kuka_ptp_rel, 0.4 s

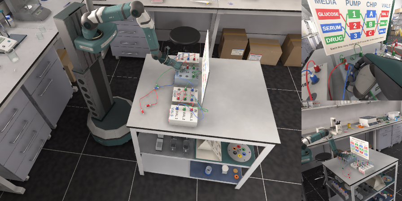R joints -15 68 99 -44 60, 665 203 79, 35 63 -69, 88 -48 1, 2, tips 19 34 106, 18 57 108, 7 44 63. Torso joints 822. Base. Camera 1007 -1030 1173, -30 58 -76, 91 41 -5

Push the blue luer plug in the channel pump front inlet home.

PTP_REL {A1 0.07, A2 -0.73, A3 0.62, A4 0.07, A5 -0.03}
GRIP(0.0)
